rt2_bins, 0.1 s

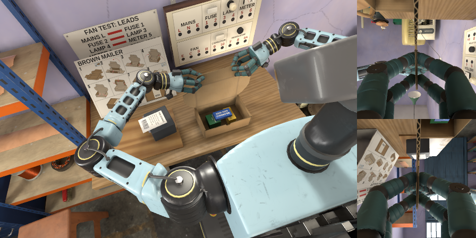R 502 -102 1008, 0 90 -44, -100 0 1, 0, tips 19 -5 129, 19 9 129, -19 8 129, -19 -6 127. L 503 50 1007, 0 -94 -34, 100 0 -1, 0, tips 19 6 130, 19 -7 131, -19 -6 131, -19 6 131. Base. Camera -27 224 1559, 57 -6 -82, -28 -95 -12

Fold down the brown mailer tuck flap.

0 127 128 128 127 126 128 255 128 128 128 128 128 128 128 128 128 128 128 128 127 128 128 127 126 128 255 128 128 128 128 128 128 128 128 128 128 128 128 128 128 128
